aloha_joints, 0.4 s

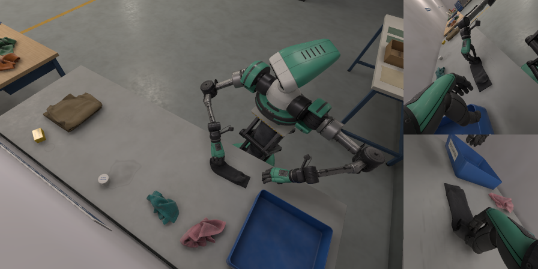R joints 59 42 -63 107 69 -57 -9, 480 -29 42, 3 5 -100, 44 90 6, 7, tips 15 37 123, 21 59 125, 4 60 124, -12 57 122, -27 58 109. L joints 117 89 -104 119 116 -65 -41, 408 273 173, 1 0 -100, -39 92 0, 52, tips 15 -13 124, 21 -81 125, 4 -81 125, -13 -81 121, -27 -83 109. Torso joints 240. Base. Camera 991 308 1161, -41 -40 -82, -75 66 5
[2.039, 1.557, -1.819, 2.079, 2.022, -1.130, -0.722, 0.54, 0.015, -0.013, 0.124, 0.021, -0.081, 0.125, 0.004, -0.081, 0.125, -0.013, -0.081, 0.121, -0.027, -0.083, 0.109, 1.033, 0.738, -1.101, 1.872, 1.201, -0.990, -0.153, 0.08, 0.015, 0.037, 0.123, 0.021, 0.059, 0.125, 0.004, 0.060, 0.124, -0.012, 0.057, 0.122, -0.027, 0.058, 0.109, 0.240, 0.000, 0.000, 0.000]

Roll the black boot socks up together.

[2.039, 1.557, -1.820, 2.079, 2.023, -1.129, -0.722, 0.54, 0.015, -0.013, 0.124, 0.021, -0.081, 0.125, 0.004, -0.081, 0.126, -0.013, -0.080, 0.121, -0.027, -0.083, 0.109, 1.192, 0.580, -1.156, 1.736, 1.263, -1.251, -0.211, 0.00, 0.016, 0.044, 0.121, 0.021, 0.053, 0.123, 0.004, 0.059, 0.124, -0.012, 0.055, 0.122, -0.027, 0.056, 0.109, 0.240, 0.000, 0.000, 0.000]
